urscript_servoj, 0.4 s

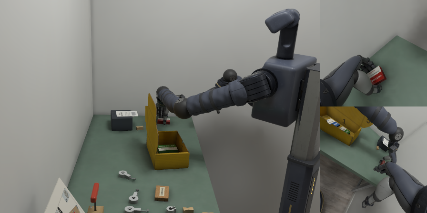R joints 27 20 -37 128 31 -95 15, 432 -44 965, 0 0 -100, 77 64 0, 96, tips 15 -12 123, 21 102 125, 4 106 126, -12 106 121, -28 102 103. L joints 61 15 -67 57 71 -51 -21, 662 23 867, 0 0 -100, -59 81 0, 56, tips 15 -12 124, 21 -82 125, 4 -82 125, -13 -83 122, -28 -85 109. Torso joints 740. Base. Camera -512 1587 1678, 57 -74 -35, -78 -62 4
servoj([0.4744, 0.3519, -0.6449, 2.2257, 0.5448, -1.6642, 0.2685]) # right
rq_move(0) # right
set_thumb([0.015, -0.012, 0.123]) # right
set_index([0.021, 0.102, 0.125]) # right
set_middle([0.004, 0.106, 0.126]) # right
set_ring([-0.012, 0.106, 0.121]) # right
set_little([-0.028, 0.102, 0.103]) # right
servoj([1.0685, 0.2564, -1.1722, 0.9951, 1.2461, -0.8940, -0.3608]) # left
rq_move(107) # left
set_thumb([0.015, -0.012, 0.124]) # left
set_index([0.021, -0.082, 0.125]) # left
set_middle([0.004, -0.082, 0.125]) # left
set_ring([-0.013, -0.083, 0.122]) # left
set_little([-0.028, -0.085, 0.109]) # left
set_torso([0.740])
set_base([0.000, 0.000, 0.0000])

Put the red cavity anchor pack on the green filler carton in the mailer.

set_index([0.021, 0.106, 0.124]) # right
set_ring([-0.012, 0.107, 0.121]) # right
servoj([1.0687, 0.2570, -1.1722, 0.9962, 1.2451, -0.8938, -0.3602]) # left
rq_move(135) # left
set_thumb([0.015, -0.017, 0.124]) # left
set_index([0.021, -0.077, 0.125]) # left
set_middle([0.004, -0.077, 0.125]) # left
set_ring([-0.013, -0.077, 0.122]) # left
set_little([-0.027, -0.079, 0.109]) # left
set_base([0.000, 0.000, 0.0001])
